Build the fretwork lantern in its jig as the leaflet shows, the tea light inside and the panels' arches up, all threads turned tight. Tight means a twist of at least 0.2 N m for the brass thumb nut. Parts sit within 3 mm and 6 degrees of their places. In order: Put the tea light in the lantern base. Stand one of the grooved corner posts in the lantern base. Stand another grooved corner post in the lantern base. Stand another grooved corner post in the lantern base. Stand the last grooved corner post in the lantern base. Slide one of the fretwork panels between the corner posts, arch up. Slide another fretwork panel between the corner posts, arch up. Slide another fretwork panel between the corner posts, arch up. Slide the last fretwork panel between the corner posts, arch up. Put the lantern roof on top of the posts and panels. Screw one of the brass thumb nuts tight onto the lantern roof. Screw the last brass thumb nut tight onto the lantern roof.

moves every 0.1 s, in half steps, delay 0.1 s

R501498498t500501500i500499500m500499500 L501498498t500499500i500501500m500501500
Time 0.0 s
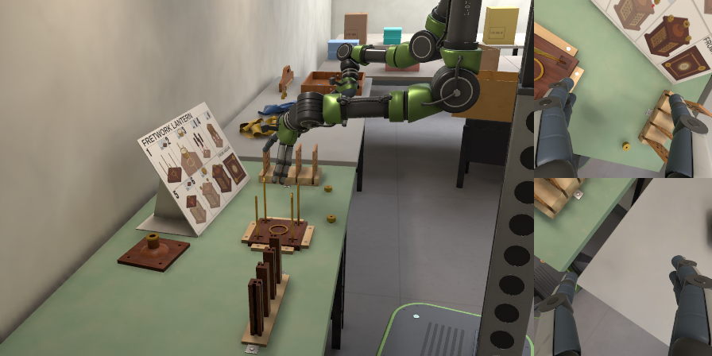C523 R559630712455589491455486588126t500425646i512574647m488574647e631562668 L500630592462590520479470593126t500575645i512426647m488426647e606568541

R495490506512498499500t500509500i500491500m500491500 L501482498t500491500i500509500m500509500
R485478517531494495500t500512500i500488500m500488500 L499458497497502501500t500488500i500512500m500512500
R476472528552488493500t500511499i500489499m500489499 L489424495492508503500t500489500i500511500m500511500
R468470536567484494500t500510499i500490499m500490499 L476398489484516506500t500489500i500511500m500511500
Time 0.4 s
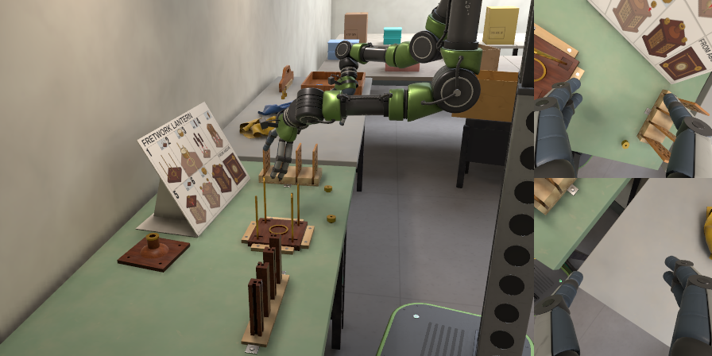C523 R558628714457590499453479586111t500435646i512563647m488563647e631562667 L499626592462590520479471593111t500565646i512436647m488436647e606568541

R465470541575482495500t500511500i500489500m500489500 L455390483473528510500t500489500i500511500m500511500
R464472543578482499500t500512500i500488500m500488500 L436400477461542517500t500489500i500511500m500511500
R466468544577478501500t500512500i500488500m500488500 L421422470454552523500t500489500i500511500m500511500
R472462542576472503500t500512500i500488500m500488500 L416446467452558528500t500489500i500511500m500511500
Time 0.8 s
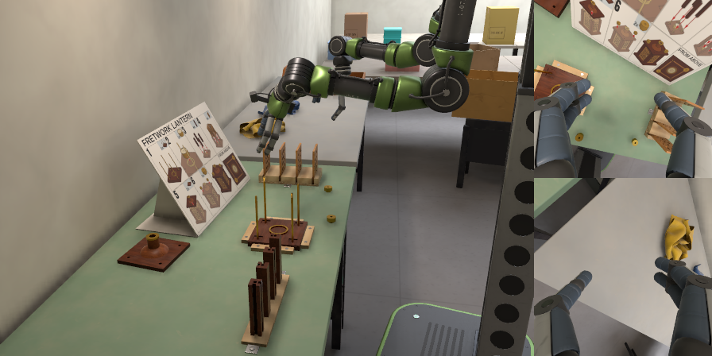C523 R552624722458585531444449565083t500449645i512550647m488550647e631564661 L492610589459590512497485599085t500552646i512449647m488449647e600568543

R479448541572464503500t500502500i500499500m500499500 L416460463452560531500t500489500i500511500m500511500
R489436537568458501500t500509500i500493500m500493500 L421466461455564530500t500497500i500503500m500503500
R502418529561450493500t500504500i500496500m500496500 L428466455457566526500t500488498i500509499m500509499
R513402519551444484500t500508500i500494500m500494500 L436464452457570522500t500496499i500503499m500503499
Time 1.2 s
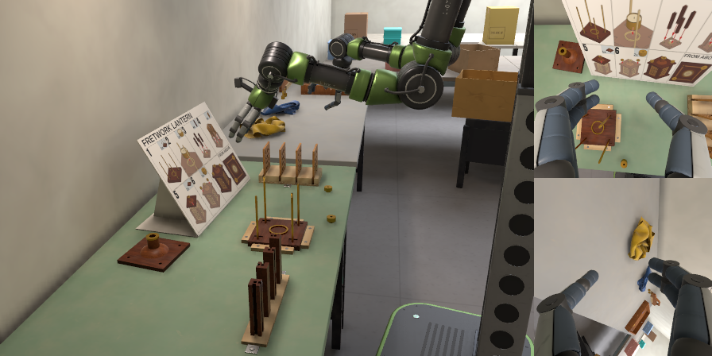C523 R548615729448568552435429528066t500459646i512541647m488541647e635566654 L477603583447584506532514594065t500542646i512459647m488459647e587567545

R527390508543440474500t500517497i500486498m500486498 L444462450456570519500t500487498i500510499m500510499
R540386499536440466500t500505500i500496500m500496500 L451462448455570516500t500503500i500499500m500499500
R552390487530440459500t500495500i500503500m500503500 L461462446451568515500t500505501
R561400478526440455500i500506501m500506501 L468460445449568514500
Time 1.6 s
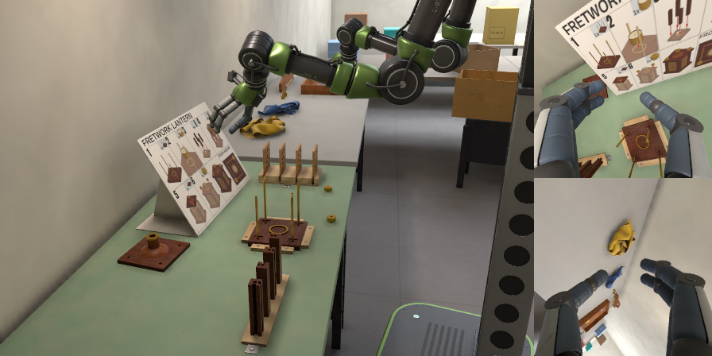C523 R553595730440564548422441482050t500467645i512534646m488534646e641567650 L467596574439579508564543564055t500536645i512464646m488464646e573563546

R571416467523440451500 L476458442449566516500
R577430459521440450500 L483458441448564517500
R584448449520442448500 L490460440447562519500
R589462442521444446500 L498462437446562521500
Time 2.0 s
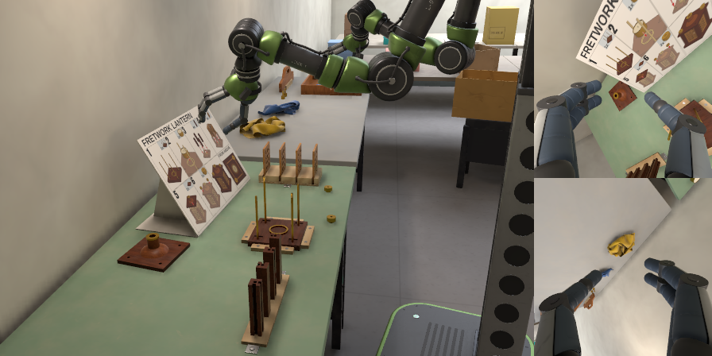C523 R565583724445575537421467449059t500461645i512537647m488537647e646568646 L463590564435575508575563521059t500539646i512463646m488463646e569561546

R593482438524448445500 L505462432449566520500
R595496434526450444500 L515464425452568517500
R583514442525458452500 L525466419456570510500
R562530456519470465500 L534468414455572506500
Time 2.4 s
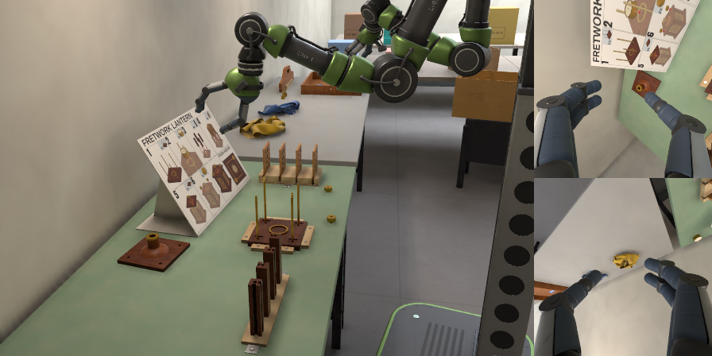C523 R578581715458584534432496427059t500461645i512537647m488537647e654568640 L464585554431571513569570481060t500539646i512463646m488463646e571562545

R537532473512482479500 L543474412454570498500
L552478412451568492500
R506510496 L559482413447564486500
L565484413441560484500
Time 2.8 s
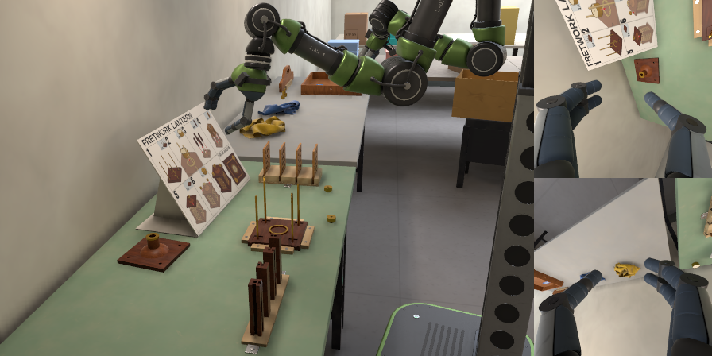C523 R585586710466587536440509420059t500461645i512537647m488537647e663567635 L470580540438576520553559439060t500539646i512463646m488463646e574563541

L573490415438556482500
R504500500 L577494417433552482500
L580502418430548485500
L581512421429544491500
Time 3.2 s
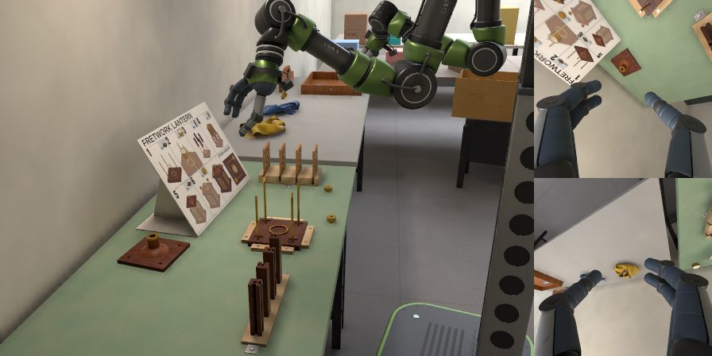C523 R585586710466587536440509420059t500461645i512537647m488537647e664567635 L483579524452587507529523407060t500539646i512463646m488463646e582566540

L572526432437538497500
L555538448452530499500
L535536468471520502500
L518524484484510501500
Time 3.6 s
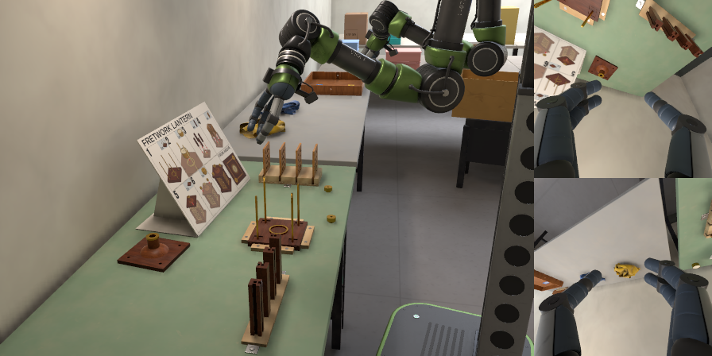C523 R585586710466587536440509420059t500461645i512537647m488537647e664567635 L492584514453588490512496401060t500539646i512463646m488463646e595568541

hold
hold
hold
hold
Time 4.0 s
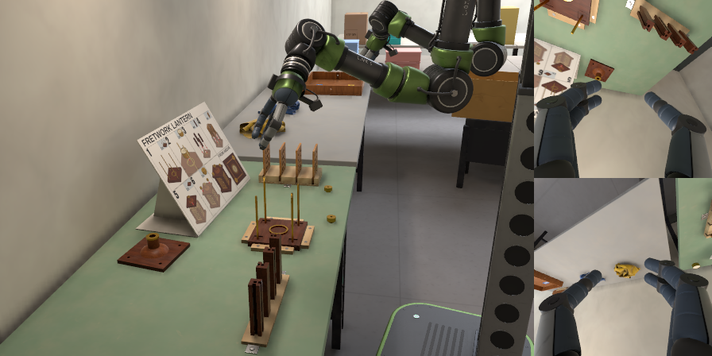C523 R585586710466587536440509420059t500461645i512537647m488537647e663567635 L494586513452587488509491401060t500539646i512463646m488463646e600568541

hold
hold
L503498499
R504498500 L503496499
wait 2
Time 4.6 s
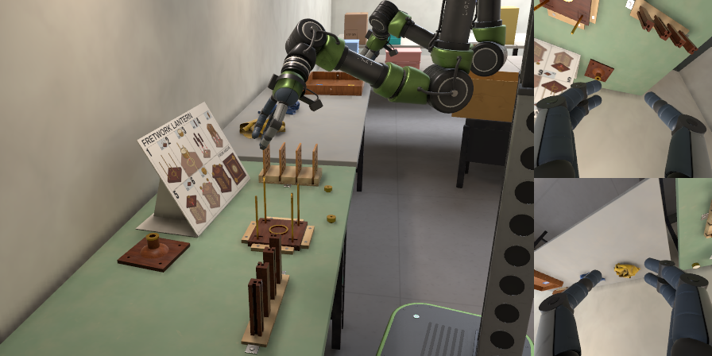C523 R585586710466587536440509420059t500461645i512537647m488537647e664567635 L494586513452587488510491401060t500539646i512463646m488463646e600568541

L503498499
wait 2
B501500500
B505503502
B514508506
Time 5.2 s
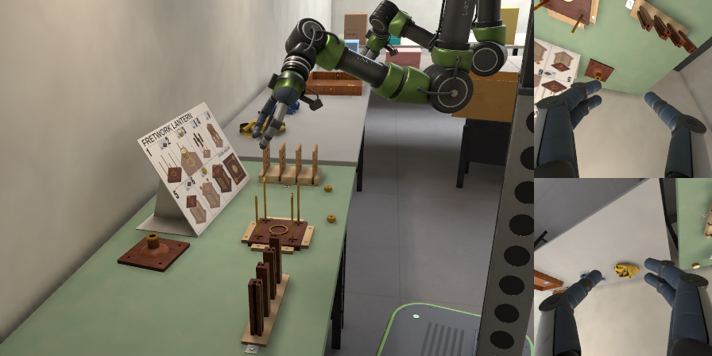C523 R585586710466587536440509420059t500461645i512537647m488537647e664567634 L494586513452587488510491401060t500539646i512463646m488463646e600568541

B523514509
B532520512
B540525515
B547529519
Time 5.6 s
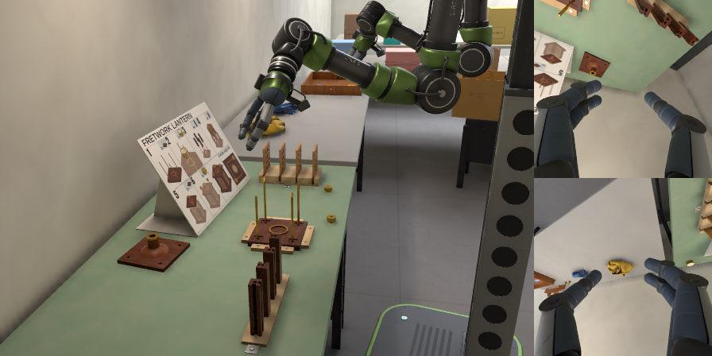C523 R566586707464587534443509418059t500461645i512537647m488537647e646567633 L482585506452587486513491401060t500539646i512463646m488463646e586568538

B551531521
B554534522
B557535522
B557535522
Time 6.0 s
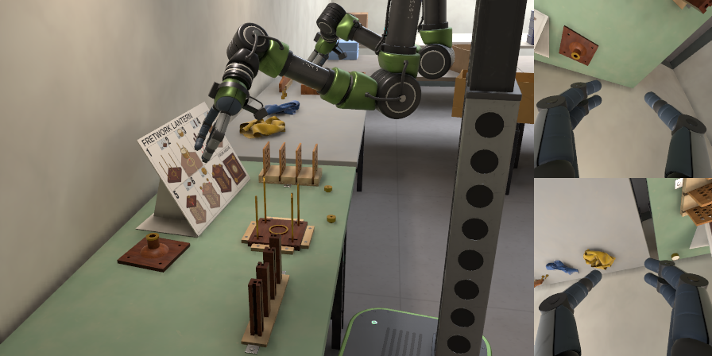C523 R534586699462587532448509415059t500461645i512537647m488537647e624567631 L462586494453587483519491402060t500539646i512463646m488463646e568568533

B556534522
B554534522
B550531520
B544527518
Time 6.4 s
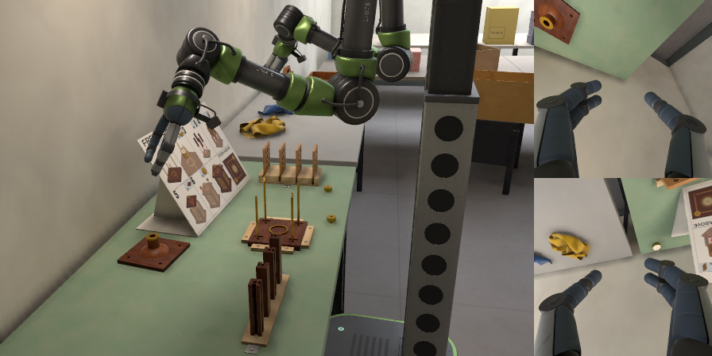C523 R494586686460587530454509412059t500461645i512537647m488537647e585567625 L437586476455587480526491404060t500539646i512463646m488463646e538568522

B538523515
B531519512
B522513508
L507496503 B512507505
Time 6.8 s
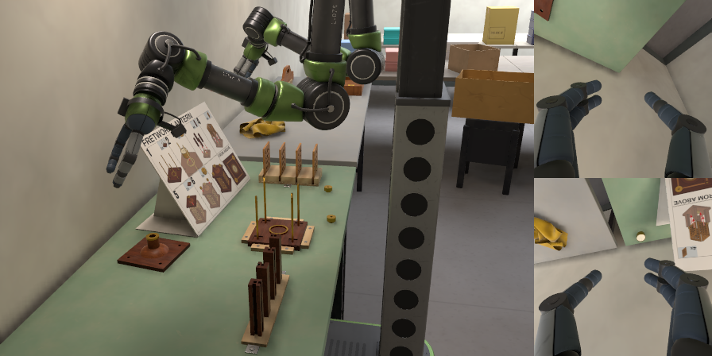C523 R476586679459587528457509410059t500461645i512537647m488537647e571567621 L426586467456587478529491405060t500539646i512463646m488463646e527568517

hold
hold
hold
hold
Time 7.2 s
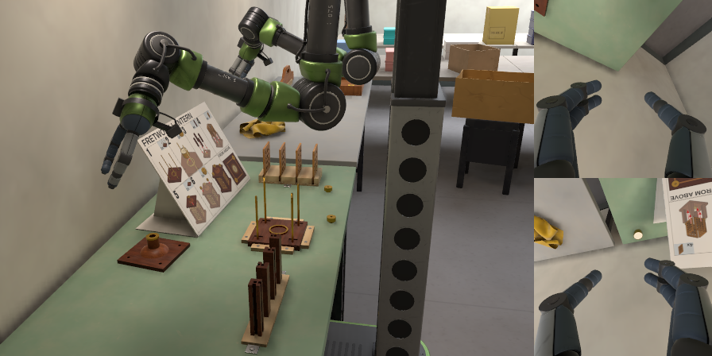C523 R475586679459587528458509410059t500461645i512537647m488537647e567567620 L426585466455587478530491405060t500539646i512463646m488463646e524568516

hold
hold
hold
hold
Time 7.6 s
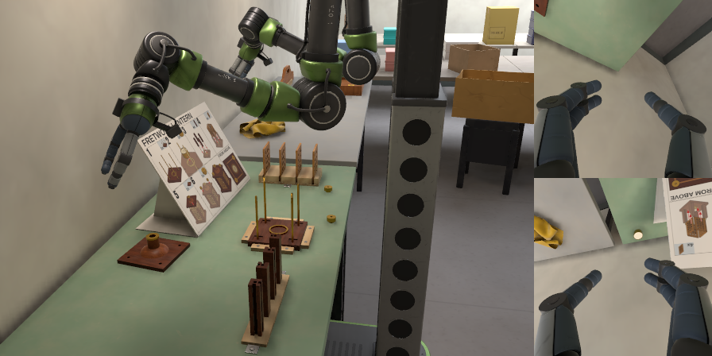C523 R474586678459587528458509410059t500461645i512537647m488537647e566567620 L425586466456587478530491405060t500539646i512463646m488463646e523568516

hold
hold
hold
hold
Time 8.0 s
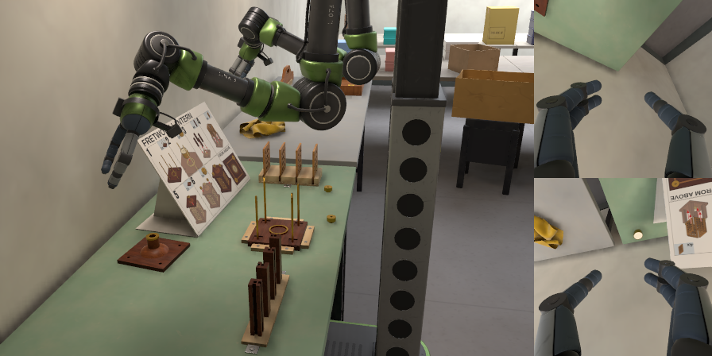C523 R474586678459587528458509410059t500461645i512537647m488537647e566567620 L426586466455587478530491405060t500539646i512463646m488463646e523568516

hold
R496474503497502501500
R489452508494506504500
R465438528482518514500
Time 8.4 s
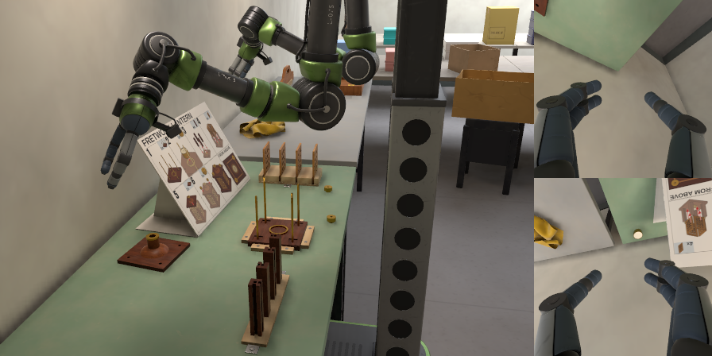C523 R473584679459587528457508410059t500461645i512537647m488537647e566567620 L425586466456587478530491405060t500539646i512463646m488463646e523568516

R436446547469532523500
R412472565461542532500
R402500573457550540500
R412524574459556540500
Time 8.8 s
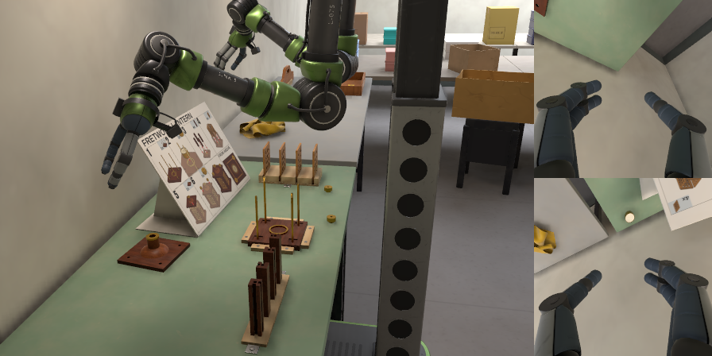C523 R462577686452585521443487419059t500461645i512537647m488537647e550568626 L425586466456587478530491405060t500539646i512463646m488463646e523568516

R432536570461562537500
R458544562462566533500
R478548556463570527500
R498552547462572524500
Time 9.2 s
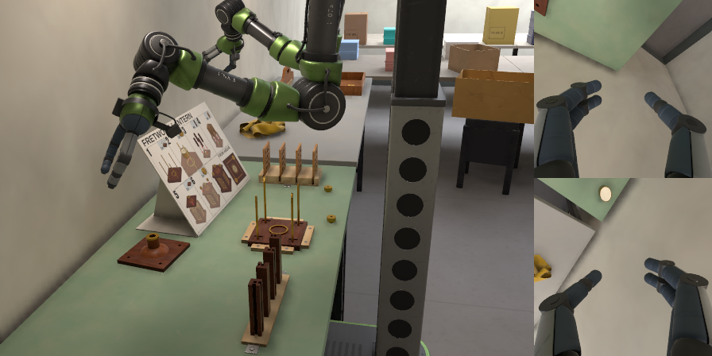C523 R451583697442578521425458449059t500461645i512537647m488537647e538566634 L425586466456587478530491405060t500539646i512463646m488463646e523568516

R514552542461572522500
R531556537462572520500
R544556534462570520500
R557556529461570522500
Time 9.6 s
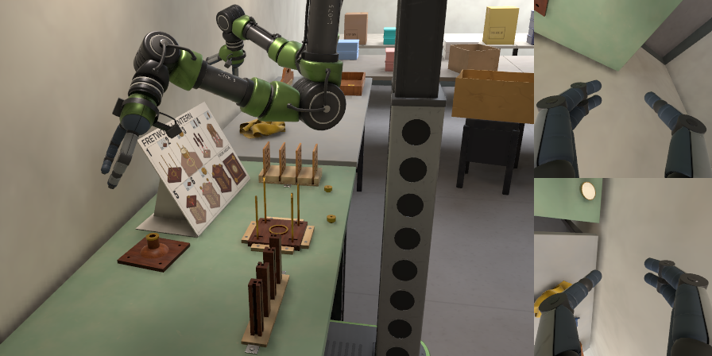C523 R453592704442576529419442493059t500461645i512537647m488537647e536566638 L425586466456587478530491405060t500539646i512463646m488463646e523568516

R566556524460570523500
R574556521460568528500
R577556519463568531500
R575556515468570531500
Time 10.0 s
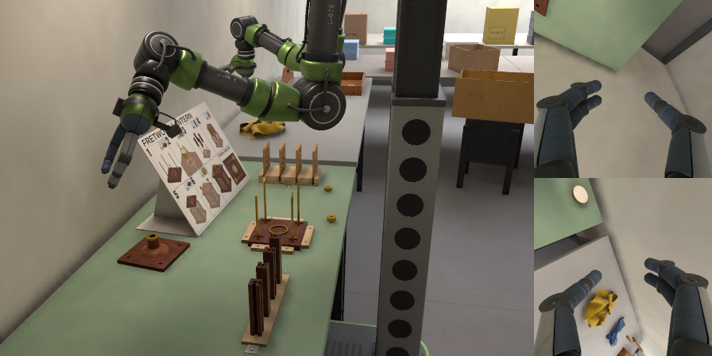C523 R463601709444575534434434536059t500461645i512537647m488537647e541567637 L425586466456587478530491405060t500539646i512463646m488463646e523568516

R568556510470572530500
R556556504475574530500
R545554499480576528500
R532554493483578523500
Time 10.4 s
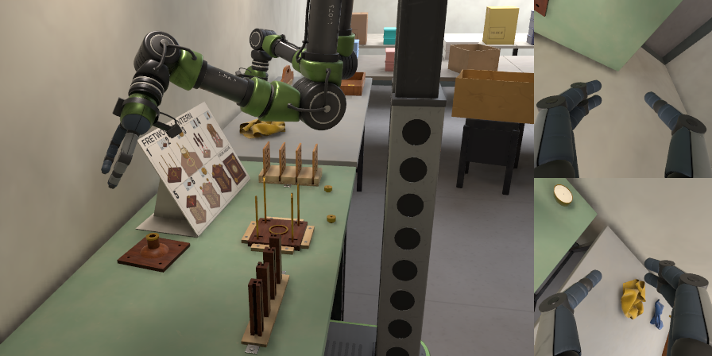C523 R474612711448572547473434570059t500461645i512537647m488537647e551568629 L425586466456587478530491405060t500539646i512463646m488463646e523568516

R522552490484580519500
R507550486484580515500
R495546482485582513500
R482544478482582509500
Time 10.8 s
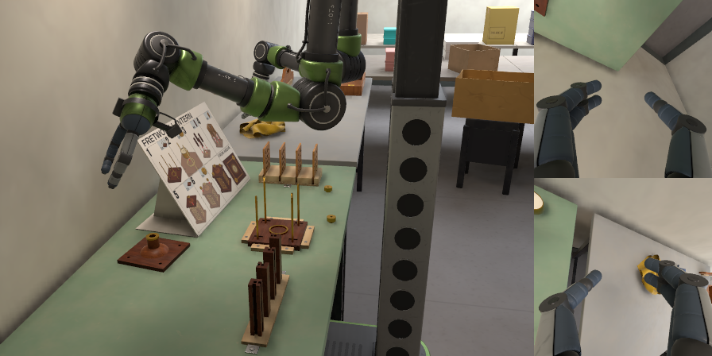C523 R477619710463572559508439579059t500461645i512537647m488537647e554568625 L425586466456587478530491405060t500539646i512463646m488463646e523568516

R470542475481582507500
R458540472478580505500
R450538470475578506500
R442534468471578506500
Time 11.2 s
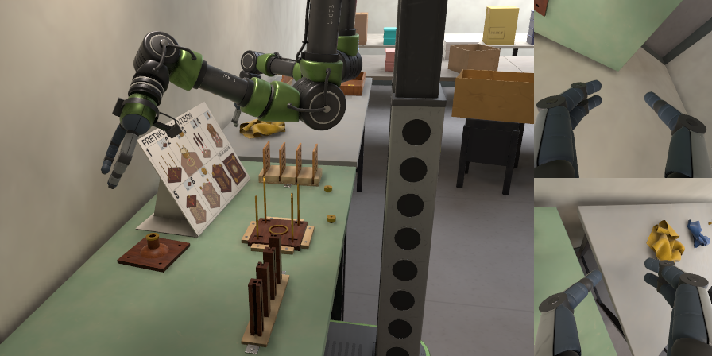C523 R472627706489578562546449572059t500461645i512537647m488537647e552568626 L425586466456587478530491405060t500539646i512463646m488463646e523568516

R436532466468578507500
R428530464465576508500
R423528462462574511500
R419528460460572514500
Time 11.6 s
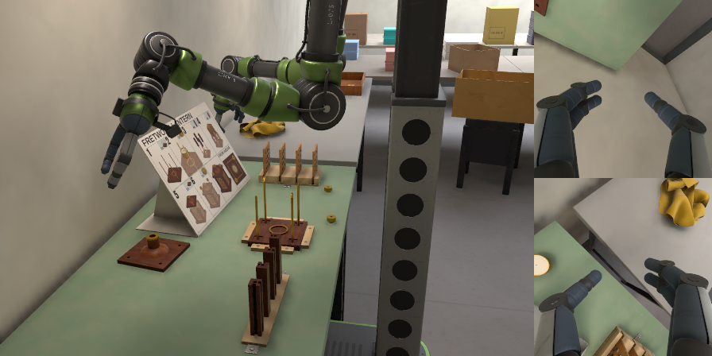C523 R462633701510587548576462553059t500461645i512537647m488537647e542567633 L425586466456587478530491405060t500539646i512463646m488463646e523568516

R418528459461572517500
R418530459463572522500
R417532461466572526500
R418538459469572529500
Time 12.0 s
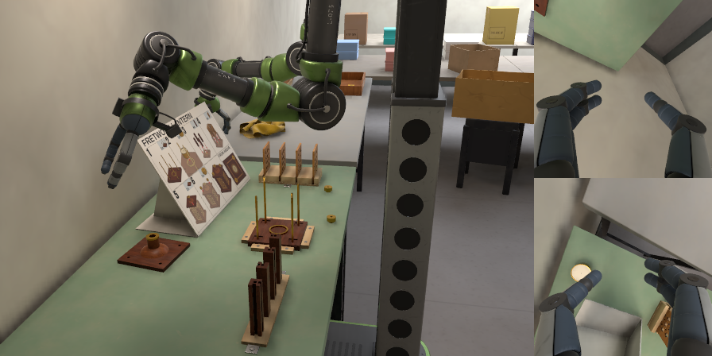C523 R448638694516596522595479524059t500461645i512537647m488537647e529564640 L425586466456587478530491405060t500539646i512463646m488463646e523568516

R421544461472570531500
R436550468478558527500
R455550474485542522500
R474534485491524514500
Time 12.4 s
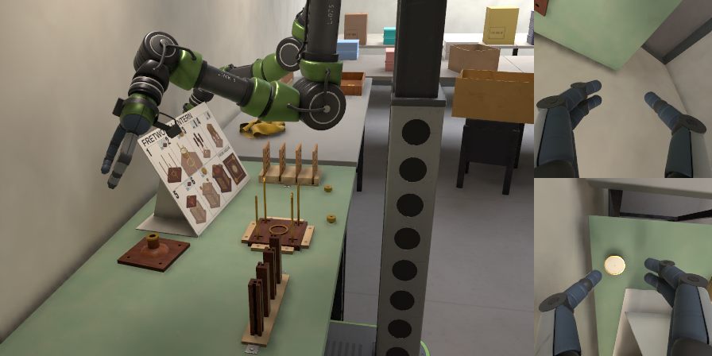C523 R435646687505600503599495489059t500461645i512537647m488537647e522561643 L425586466456587478530491405060t500539646i512463646m488463646e524568516

hold
R498504499
hold
hold
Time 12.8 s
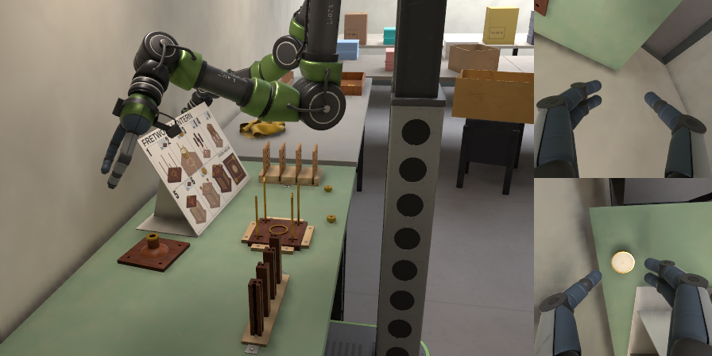C523 R433649686501600500598499481059t500461645i512537647m488537647e519560644 L425586466456587478530491405060t500539646i512463646m488463646e524568516

R503514499499500502500
R500530500
R498546499501500503500
R500552500
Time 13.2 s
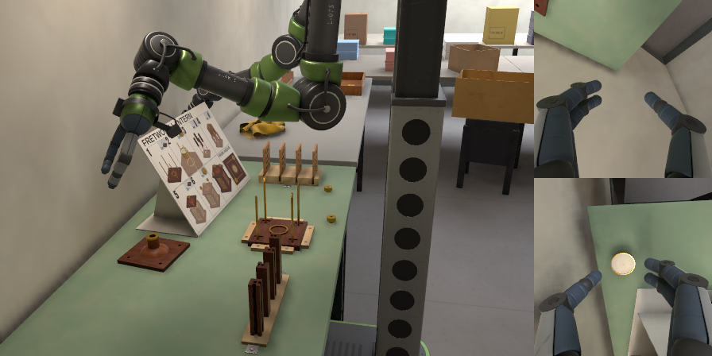C523 R432652686500600500598500482059t500461645i512537647m488537647e518559644 L425586466456587478530491405060t500539646i512463646m488463646e524568516

R501548498
R503540499
R503526499
hold
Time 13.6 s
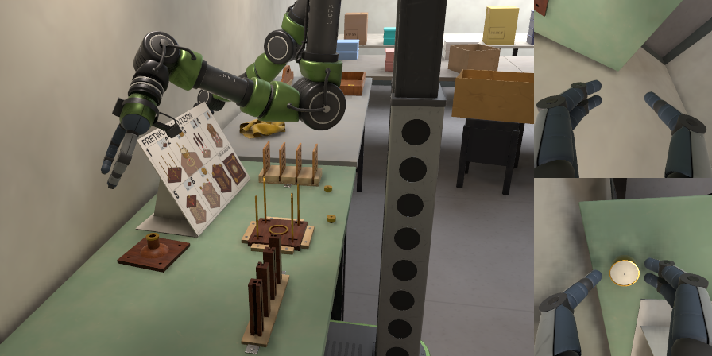C523 R432660686500600500598500482059t500461645i512537647m488537647e513556647 L425586466456587478530491405060t500539646i512463646m488463646e524568516

hold
hold
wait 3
R500496500
hold
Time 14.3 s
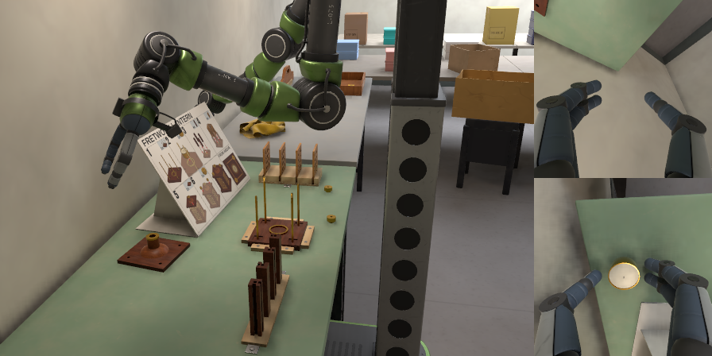C523 R432661686500600500598501482059t500461645i512537647m488537647e511554648 L425586466456587478530491405060t500539646i512463646m488463646e524568516

hold
hold
R503498499t500504501i500496500m500496500
R505500498498500499500t500505501i500495500m500495500
Rt500505500i500495500m500495500
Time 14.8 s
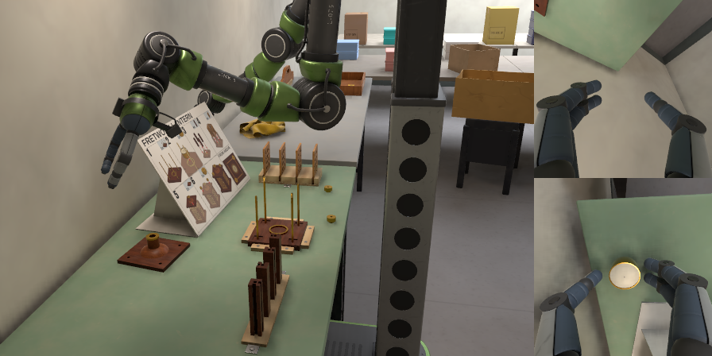C523 R432661686500600500598500482054t500464646i512535647m488535647e511554649 L425586466456587478530491405060t500539646i512463646m488463646e524568516

Rt500505500i500495500m500495500
Rt500505500i500495500m500495500
Rt500505500i500495500m500495500
Rt500505500i500495500m500495500
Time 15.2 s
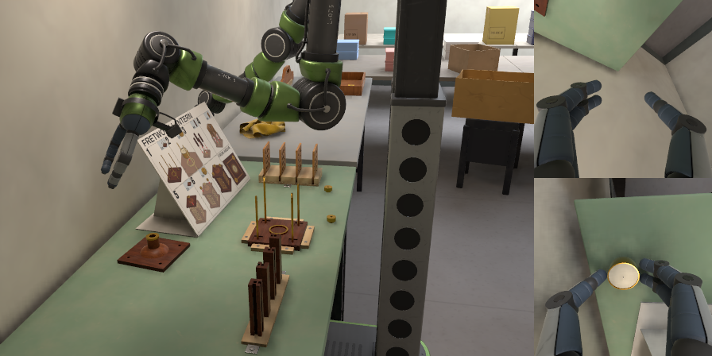C523 R432661686500600500598500482042t500470646i512529647m488529647e511554649 L425586466456587478530491405060t500539646i512463646m488463646e524568516

Rt500505500i500495500m500495500
Rt500505500i500495500m500495500
Rt500500499i500498500m500499500
Rt500504499i500497499m500497499
R503494499t500508497i500495498m500495498
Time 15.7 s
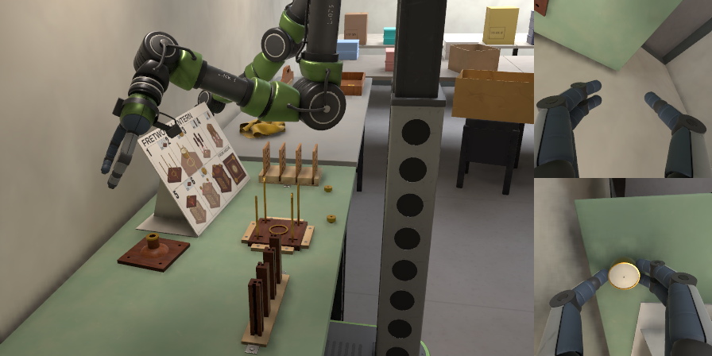C523 R432661686500600500598500482037t500472646i512526647m488527647e511554649 L425586466456587478530491405060t500539646i512463646m488463646e524568516

R511476501502496501500t500511497i500494498m500493498
R523450502504490502500i500494498
R550424506505480503500t500509498i500493498
R573402505505472504500t500508498m500492498
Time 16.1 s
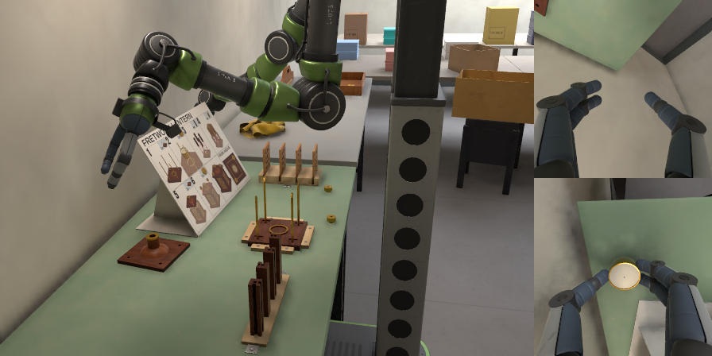C523 R433659686500600500599500484035t500474645i512526646m488526647e515557647 L425586466456587478530491405060t500539646i512463646m488463646e524568516

R590392507506464505500
R597388506506458505500
R598388499506454505500
R595390491505452504500
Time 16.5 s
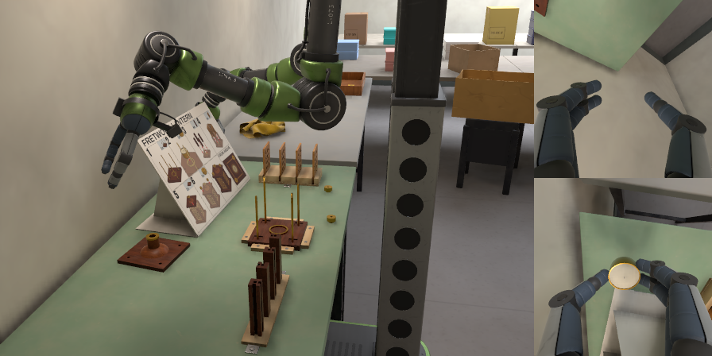C523 R446642687497600504600503501035t500474645i512525646m488526647e534565638 L426586466456587478530491405060t500539646i512463646m488463646e524568516

R589396480503452504500
R581404469502450501500
R570414455499450497500
R560424442497450496500
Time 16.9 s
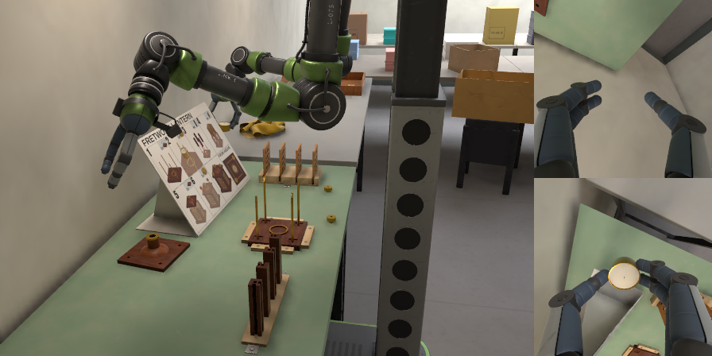C523 R460625685493600505596505528035t500474645i512525646m488526647e547568631 L425586466456587478530491405060t500539646i512463646m488463646e523568516

R549436428496450494500
R542446416497450492500
R535454402495450491500
R532458389496450489500
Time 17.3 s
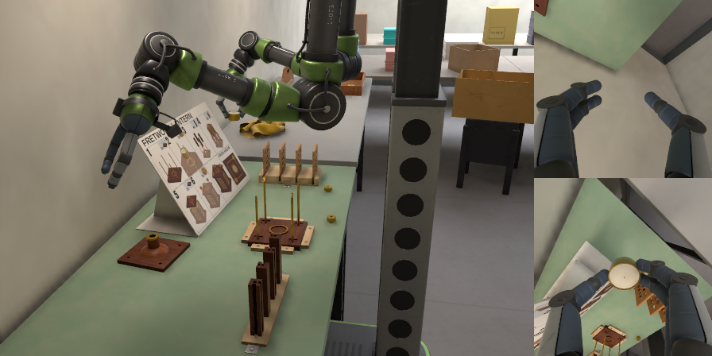C523 R469614674495600503585503553035t500474645i512525646m488526647e552568626 L425586466456587478530491405060t500539646i512463646m488463646e523568516

R529464377497452492500
R527472367498456495500
R524496368497462496500
R521520380499470497500
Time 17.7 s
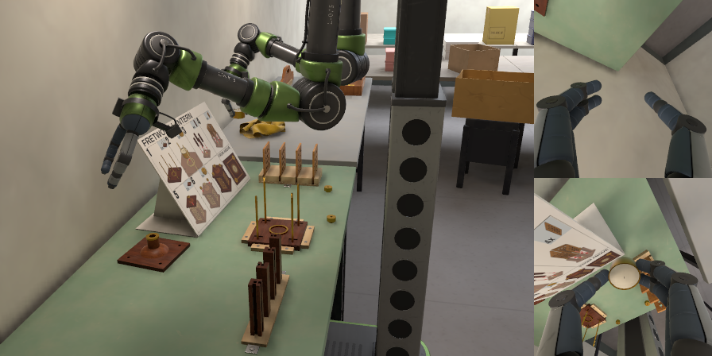C523 R474607652499600501565500576035t500474645i512525646m488526647e560568621 L425586466456587478530491405060t500539646i512463646m488463646e523568516

R515544412498480499500
R509556447498488499500
R504544478
R503526493
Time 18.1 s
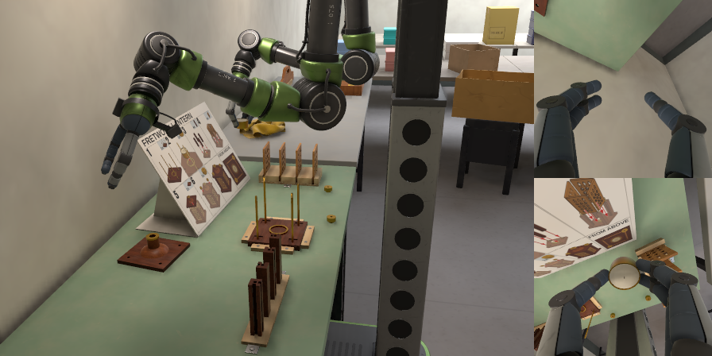C523 R476613639500600501557499582035t500474645i512525646m488526647e565568620 L425586466456587478530491405060t500539646i512463646m488463646e523568516

hold
R503502499
hold
hold
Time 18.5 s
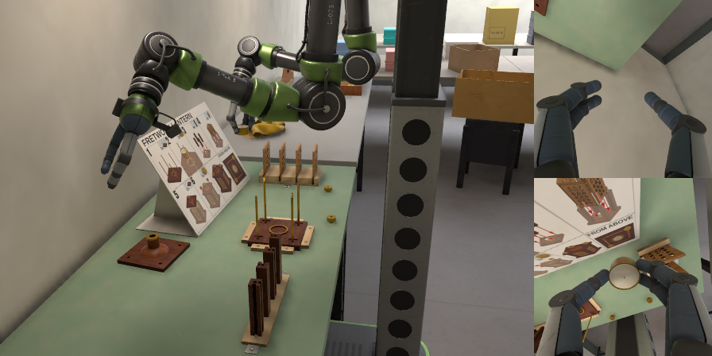C523 R476616638500600500556500583035t500474645i512525646m488526647e566567620 L425586466456587478530491405060t500539646i512463646m488463646e523568516

B499502500
B495508500
B490517500
B484527500
